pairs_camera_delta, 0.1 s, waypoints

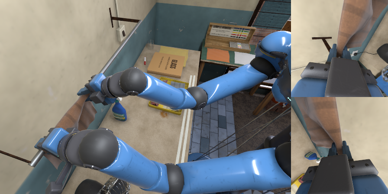R -217 -8 552, -82 16 55, -50 -68 -54, 21. L -275 136 425, -82 16 54, 49 68 55, 21. Base. Camera 1845, -1 -66 -75

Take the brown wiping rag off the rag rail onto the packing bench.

R: position x=+8 y=-5 z=-7 rotation rx=+0.3 ry=-0.8 rz=+0.4 grip=-10 | L: position x=+8 y=-2 z=-6 rotation rx=+0.2 ry=-0.3 rz=+0.2 grip=-10 | base forward=+0 left=-1 turn_left=+0.0
